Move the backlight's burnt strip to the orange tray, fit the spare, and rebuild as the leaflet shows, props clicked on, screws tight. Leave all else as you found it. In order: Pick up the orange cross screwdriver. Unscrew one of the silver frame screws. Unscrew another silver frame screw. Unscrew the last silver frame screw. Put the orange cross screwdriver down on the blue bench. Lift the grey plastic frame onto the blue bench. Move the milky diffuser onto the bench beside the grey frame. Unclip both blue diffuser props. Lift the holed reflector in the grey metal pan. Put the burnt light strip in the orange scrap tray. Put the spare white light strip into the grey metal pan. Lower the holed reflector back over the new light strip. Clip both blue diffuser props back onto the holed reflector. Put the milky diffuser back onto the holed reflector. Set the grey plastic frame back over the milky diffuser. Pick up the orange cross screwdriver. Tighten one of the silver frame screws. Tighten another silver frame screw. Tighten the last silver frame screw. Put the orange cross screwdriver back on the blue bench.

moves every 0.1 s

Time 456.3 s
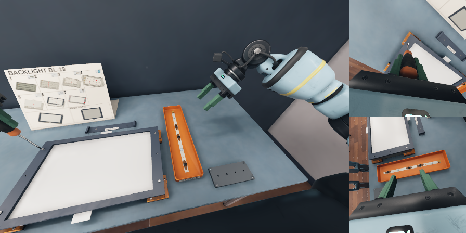C545 R529573341437577489483500599062e617551295 L364576312500600500578500562029e364528235 E490545

L501499502500443499500
L501501502500443500500e501497500
L501501502500444500500
L501500502500443499500
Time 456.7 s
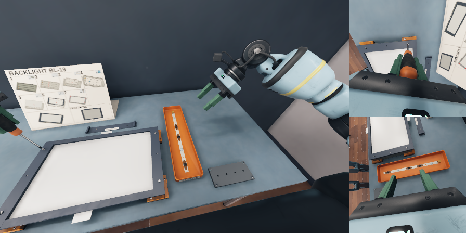C545 R529573341437577489483500599062e617551296 L364577313500600500505500600029e365528236 E490545

L500500502500441499500e501498502
L500500502499441500500
L500500502499441500500e502496501
L499502501500452500500
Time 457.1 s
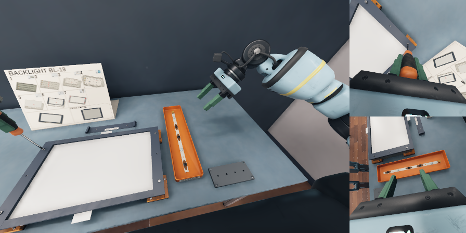C545 R529573341437577489483500599062e617551295 L364577313500600500427500568029e365527236 E490545

L499504501500475500500
L500505500500493500500
hold
L500502500
hold
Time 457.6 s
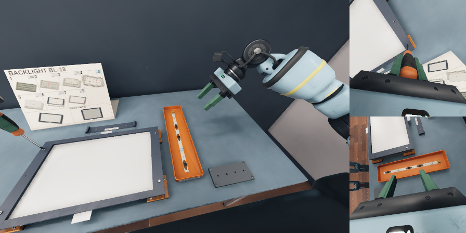C545 R529573341437577489483500599062e617551296 L364578314500600500418500558029e365527237 E490545

hold
L500502499500525500500
L500502498500550500500e499501497
L500502498500559500500
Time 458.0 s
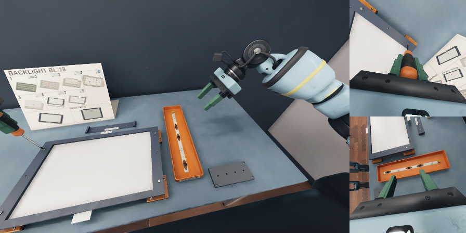C545 R529573341437577489483500599062e617551296 L364578313500600500454500589029e365528236 E490545

L500502497500560500500
L500502497500560501500e499501499
L499502497500560501500
L498502498500559501500
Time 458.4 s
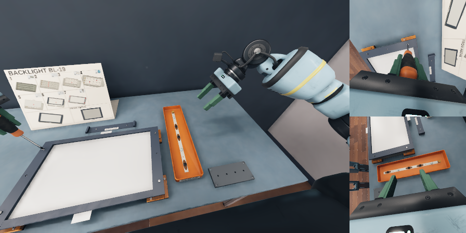C545 R529573341437577489483500599062e617551296 L364578312500600501540499592029e364528235 E490545

L498502498499558501500
L498502499499557501500e500502501
L497502499500557501500
L497502499500557501500e500499498
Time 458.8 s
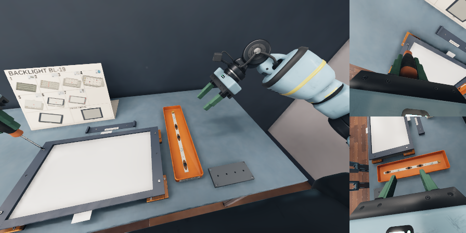C545 R529573341437577489483500599062e617551296 L364578312500600501595499530029e364530235 E490545

L497502499500557501500
L497502500500557501500
L497502500500557501500
L497502501500557501500e501499503
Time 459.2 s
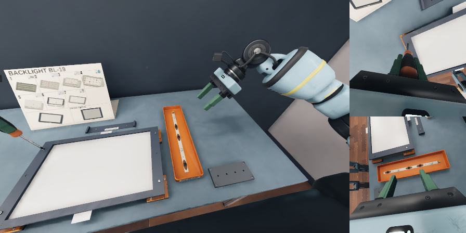C545 R529573341437577489483500599062e617551295 L363578312501600501585500448029e364531235 E490545

L498502501500557501500
L498502502500557501500
L498502502500557501500
L499502502500557501500e501501503
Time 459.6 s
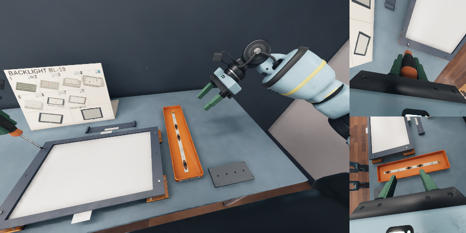C545 R529573341437577489483500599062e617551295 L363578313501600500516500401029e364531236 E490545

L500502502501557501500
L500502502501557501500e500501501
L500502502501558501500
L500500502500550501500
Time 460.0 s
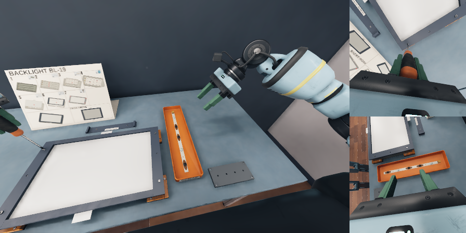C545 R529573341437577489483500599062e617551296 L363579313500600500437500423029e364532237 E490545

L500496501500528501500e502496501
L500492500500499500500
L499493499500469500500
L499497498500449500500
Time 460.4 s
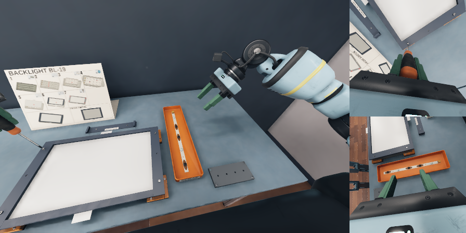C545 R529573341437577489483500599062e617551296 L363576313500600500442500419029e365530237 E490545

L499500498500443500500e500497499
L500500498499443500500
L501499498499443499500
L500499499500443500500
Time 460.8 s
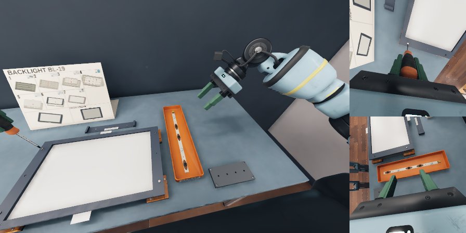C545 R529572340437577489483500599062e617551295 L363575312500600500534500406029e365529236 E490545

L500501498500444500500e499499497
L501501498500444499500
L502500499500443499500e500497497
L502502499499443499500
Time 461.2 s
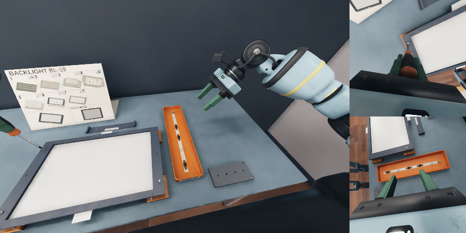C545 R529573341437577489483500599062e617551296 L363577312500600500593500463029e364530235 E490545

L502499500499443500500
L502500500499443500500e501497499
L502500500500443500500
L502500500500444499500
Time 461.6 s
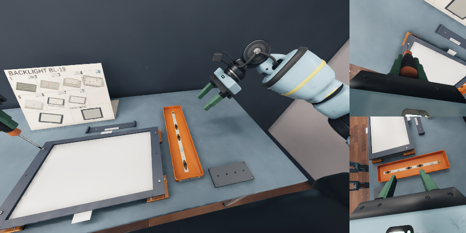C545 R529573341437577489483500599062e617551296 L364577312500600500589500546029e364529235 E490545

L502500501500444499500e501497500
L501500502500443500500
L501500502500442500500
L501500502500441500500
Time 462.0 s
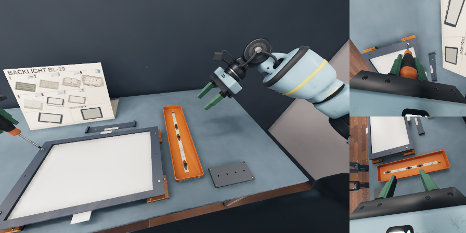C545 R529572340437577489483500599062e617551295 L364576312500600500533500594029e365528235 E490545

L500501501500441499500e501495500
L500500502500441499500
L500499502500441500500
L499501501499441500500
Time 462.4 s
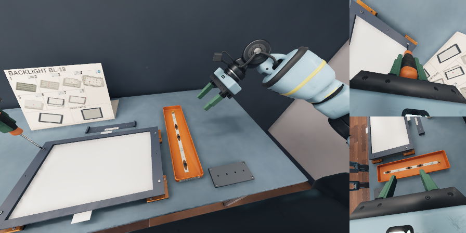C545 R529573341437577489483500599062e617551295 L364577313500600500439500579029e365527236 E490545

L499502501500456500500
L500506501500480500500
L500506500500495500500
hold
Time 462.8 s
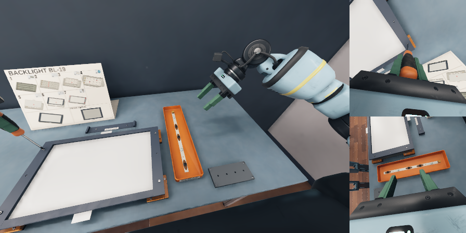C545 R529573341437577489483500599062e617551296 L364578313500600500418500558029e365528236 E490545

hold
L500502499500525500500e500498499
L500502499500550500500
L500502498500560500500
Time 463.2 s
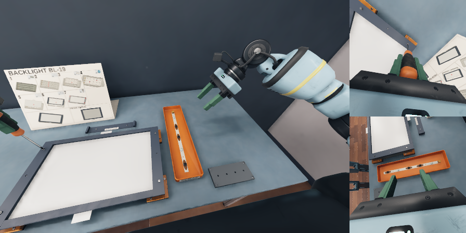C545 R529573341437577489483500599062e617551296 L364578313500600500444500583029e365527236 E490545

L500502498500560500500e499502498
L500502498500559501500
L499502498500558501500
L498502498500558500500e499502498
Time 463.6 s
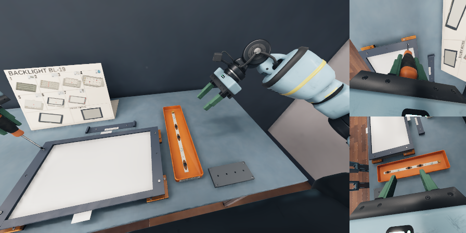C545 R529573341437577489483500599062e617551296 L364578312500600500538500593029e364529235 E490545

L498502498500558500500
L498502498500557501500
L498502498500557501500e500500499
L497502499500557501500
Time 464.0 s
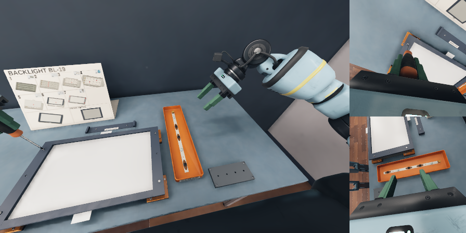C545 R529573340437577489483501599062e617551295 L364578312501600501595499532029e364528234 E490545

L497502500500557501500
L497502500500558501500
L497502500500558501500e500500500
L497502501500557501500
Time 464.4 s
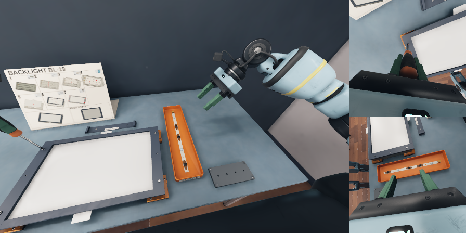C545 R529573341437577489483500599062e617551296 L363578312501600500587499450029e364530235 E490545

L498502501500557501500
L498502501501557501500
L498502502501557501500e501499501
L499502502500557501500
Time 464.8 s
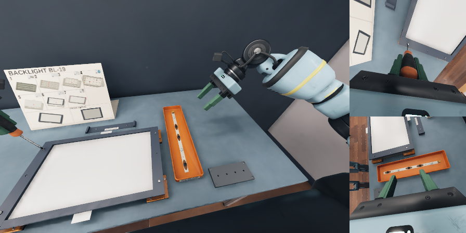C545 R529573341437577489483500599062e617551296 L363578313501600500519500402029e364530236 E490545

L500502502501557501500
L500502502501557501500
L500502502501558501500e500501502
L500501502500552501500
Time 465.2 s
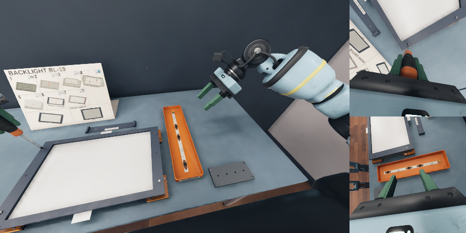C545 R529573341437577489483500599062e617551296 L363578313500600500447500415029e364531237 E490545

L500497501500530500500
L500493500500502500500
L499492499500472500500e501495499
L499496499500451500500e500496497
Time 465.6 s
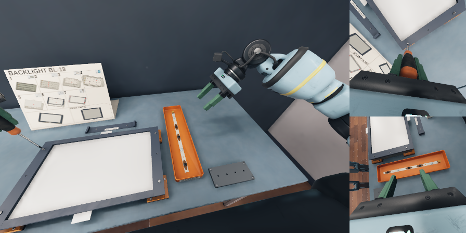C545 R529573341437577489483500599062e617551295 L363576313500600500449500414029e365530237 E490545

L500499498500443500500e500496499
L500500498499443500500
L500501498499443499500
L500499499500443499500
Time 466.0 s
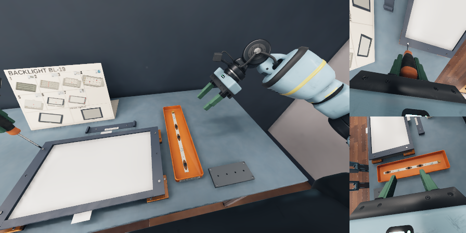C545 R529573341437577489483500599062e617551295 L363576312500600500521500402029e365530236 E490545

L501501498500443500500e500497499
L501501498499444500500
L502499499499444499500
L502499499500444499500
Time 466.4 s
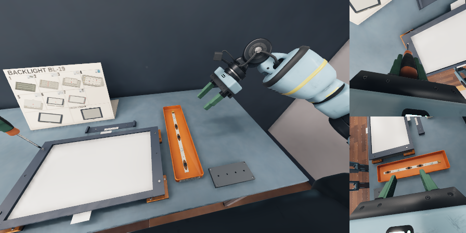C545 R529572340437577489483500599062e617551295 L363576312500600500592499461029e364529235 E490545

L501501499500443500500e500496498
L502501499499443500500
L503500500500444500500
L502501501500444499500
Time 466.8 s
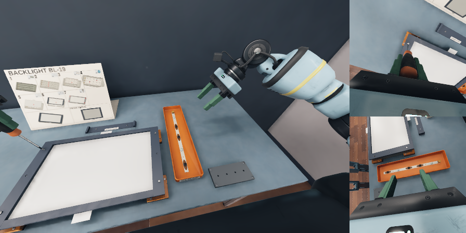C545 R529573341437577489483500599062e617551295 L364577312500600500594500534029e364529235 E490545

L501500501500443499500e501496501
L501500501499443499500
L501499502500443500500
L501500502500444500500
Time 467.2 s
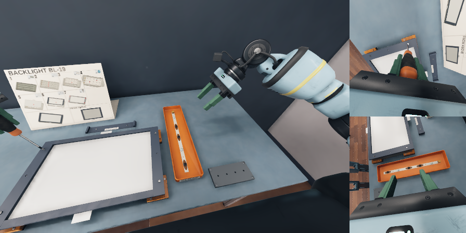C545 R529573341437577489483500599062e617551295 L364577312500600500526500597029e365528235 E490545

L501501502500443500500e501497500
L500501502500442499500
L500500502500441499500
L499500501499440500500e502496502
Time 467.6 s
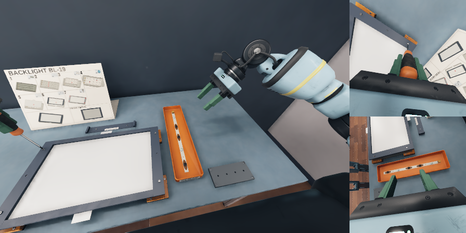C545 R529573341437577489483500599062e617551295 L364577313500600500442500582029e365527236 E490545

L499501501499451500500
L500504501500475500500
L500505501
hold
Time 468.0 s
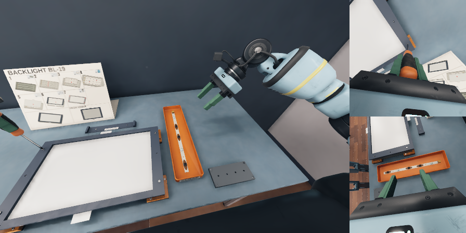C545 R529572340437577489483500599062e617551295 L364578313500600500418500558029e365526236 E490545

hold
hold
L500503499500525500500
L500503498500550500500
L500503497500559500500e498503496
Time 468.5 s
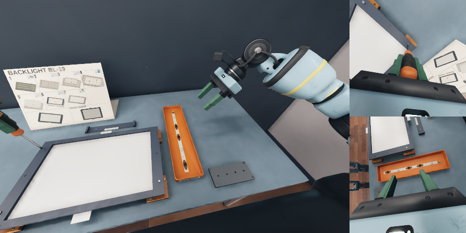C545 R529572340437577489483500599062e617551295 L364578313500600500435500576029e365527236 E490545

L500503497500560500500
L499503498500560501500
L499503498500558501500e499503498
L498503498500557501500
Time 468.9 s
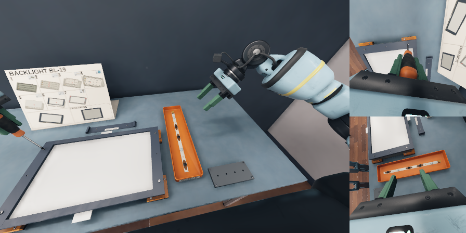C545 R529573341437577489483500599062e617551296 L364579313500600501528499596029e364529235 E490545

L498503498500557501500e499502499
L498503498500557501500
L497503499500557501500e500500501
L497503499500557501500
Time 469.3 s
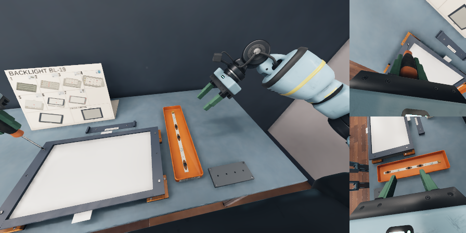C545 R529573341437577489483500599062e617551296 L364579312500600501591499542029e364529235 E490545

L497503500500557501500
L497503500500557501500
L497503501500557501500e501499501
L497503501500557501500
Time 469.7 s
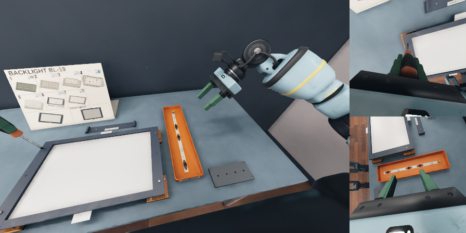C545 R529573341437577489483500599062e617551296 L363578312501600500591499459029e364530235 E490545

L497503501500557501500
L498503501501558501500
L498503502501557501500e500501501
L499503502500557501500
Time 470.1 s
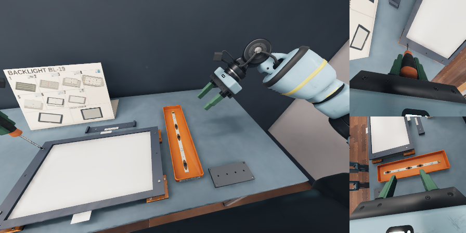C545 R529573341437577489483500599062e617551296 L363578312501600500530500404029e364531236 E490545

L499503502500557501500
L500503502501557501500e500502502
L500503502501559501500
L500501502501553501500e501498502
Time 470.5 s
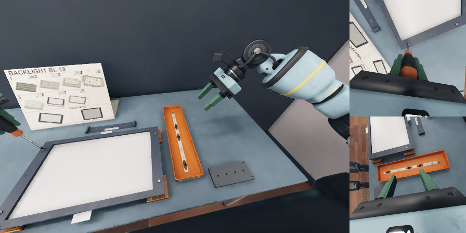C545 R529573341437577489483500599062e617551296 L363578313500600500446500416029e364531237 E490545

L500497501500530500500
L500493500500502500500
L499493499500472501500
L499497499500451500500
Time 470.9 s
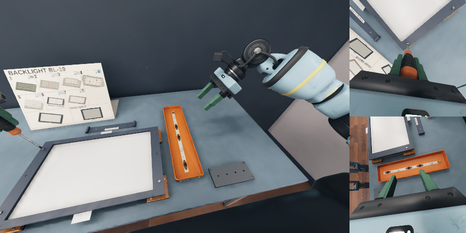C545 R529573341437577489483500599062e617551295 L363576313500600500440500420029e365530236 E490545

L499500498500443499500e500497500
L499500498499443499500
L500499498499444500500
L501500498499444500500
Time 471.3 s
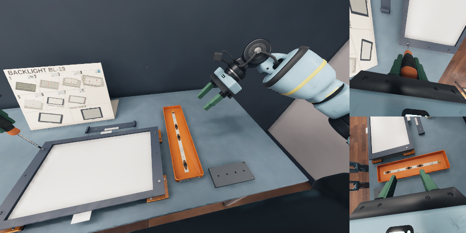C545 R529572341437577489483500599062e617551295 L362576312500600500521500402029e365529236 E490545

L501501498500444500500e499499497
L501501498500443500500
L501500499500443499500
L502502499499443499500e501498500
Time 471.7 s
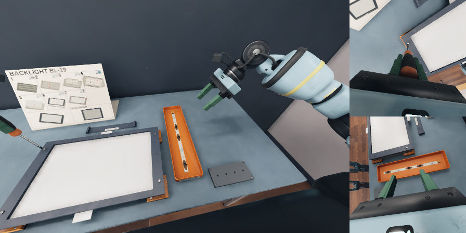C545 R529574341437577489483500599062e617551296 L363578312500600500588500452029e364531235 E490545

L502500500500443499500
L502499500500444500500
L502499500500444500500e500498498
L502501500499443499500
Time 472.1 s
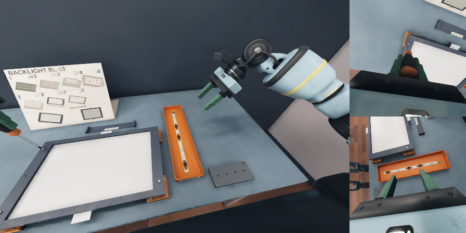C545 R529572341437577489483500599062e617551295 L364577312500600500597500524029e364529235 E490545

L502501501500443499500e501496501
L501501501500443500500
L501499501500444500500
L501499502500444499500e501498502
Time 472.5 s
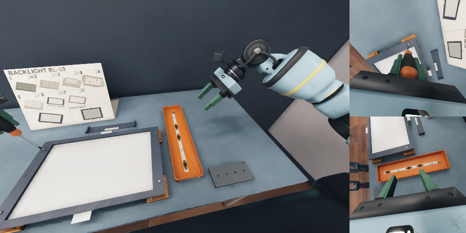C545 R529573341437577489483500599062e617551295 L364577312500600500536500593029e365528235 E490545

L501501502500443499500
L500500502500441500500e501497502
L500501502499441500500
L499500502500441499500e502495503
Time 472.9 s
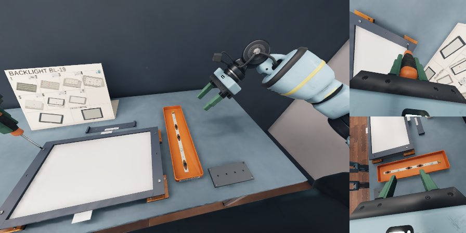C545 R529573341437577489483500599062e617551296 L364578313500600500452500588029e365528236 E490545

L499502501500451499500
L499503500500475500500
L500504500
L500504500
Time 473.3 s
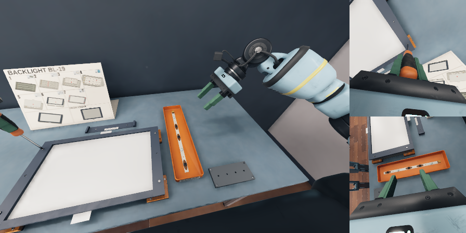C545 R529572340437577489483500599062e617551295 L364578313500600500419500558029e365526236 E490545

hold
hold
L500503499500525500500
L501503498500550500500
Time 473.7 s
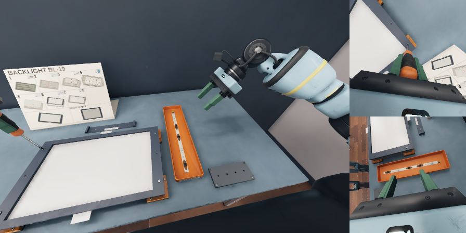C545 R529572340437577489483500599062e617551295 L364578313500600500435500576029e365527236 E490545

L500503498500559501500e499501499
L500503498500560501500
L499503498500559500500
L499503498500558500500
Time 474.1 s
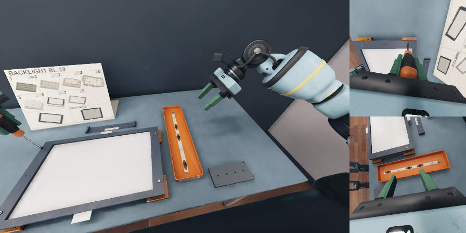C545 R529573341437577489483500599062e617551296 L364578313500600501517499599029e364528235 E490545

L498503498500558501500e499502498
L498503498500558501500
L498503498500557501500
L497503498500557501500e499502499
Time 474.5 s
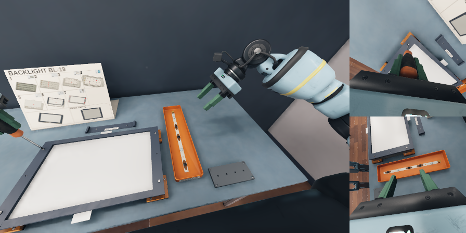C545 R529573341437577489483500599062e617551296 L364578312500600501586499552029e364530235 E490545

L497503499500557501500
L497503500500557501500
L497503500500557501500e501499501
L497503500500558501500
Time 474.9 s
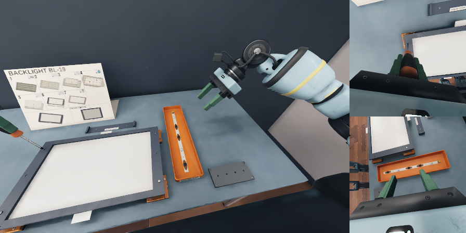C545 R529573341437577489483500599062e617551295 L363578312501600500595499470029e364529235 E490545

L497503501500558501500
L497503501500557501500
L498503501500557501500e500502500
L499503501501558501500
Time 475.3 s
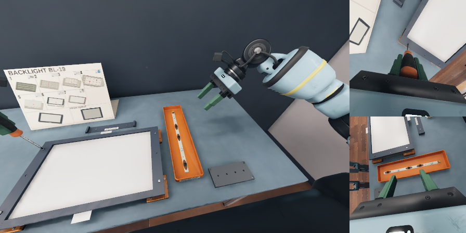C545 R529573341437577489483500599062e617551296 L363579312501600500540500408029e364531235 E490545

L499503502501558501500e501499503
L499503502500557501500
L500503502500557501500
L500503502501559501500
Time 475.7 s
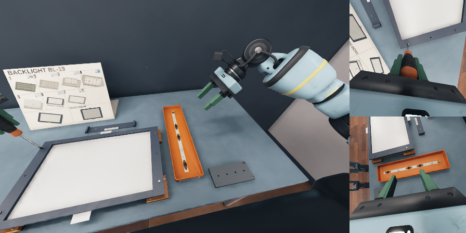C545 R529572340437577489483500599062e617551295 L363578313500600500467500406029e364530236 E490545

L500502501501553501500e500499500
L500497501500530500500
L499494500500502500500
L499494500500472500500
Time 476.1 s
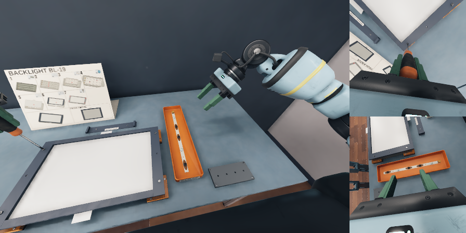C545 R529573341437577489483500599062e617551295 L363577313500600500434500425029e365530236 E490545

L500496499500451500500
L500499498499444500500e500499498
L499500498499443500500
L500500498499443499500e500498497
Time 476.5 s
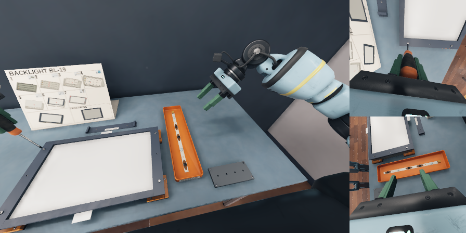C545 R529573341437577489483500599062e617551296 L362577313500600500500500400029e364531236 E490545

L500501498500443499500
L501500498500444500500
L501500498499444500500e501496498
L501500499499443499500
